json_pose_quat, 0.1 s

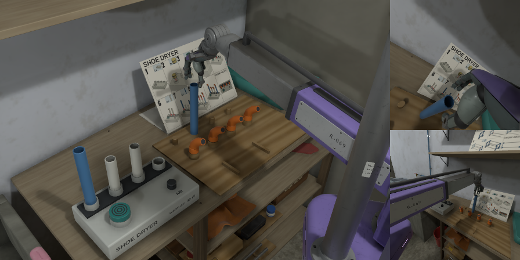R 596 625 248, 0 0 -100, 68 73 0, 62, tips 15 9 122, 24 85 123, 6 86 123, -9 32 78, -18 32 70. Base. Camera -578 339 918, 78 19 -60, 23 -97 0
{"arm": {"position": [0.596, 0.625, 0.248], "rotation": [0.002, -0.367, -0.930, -0.002], "gripper": 0.062, "thumb": [0.015, 0.009, 0.122], "index": [0.024, 0.085, 0.123], "middle": [0.006, 0.086, 0.123], "ring": [-0.009, 0.032, 0.078], "little": [-0.018, 0.032, 0.070]}, "base": [0.000, 0.000, 0.000]}

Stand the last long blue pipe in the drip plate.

{"arm": {"position": [0.595, 0.625, 0.228], "gripper": 0.044, "thumb": [0.015, 0.019, 0.122], "index": [0.024, 0.075, 0.123], "middle": [0.006, 0.076, 0.123], "ring": [-0.008, 0.031, 0.077]}}
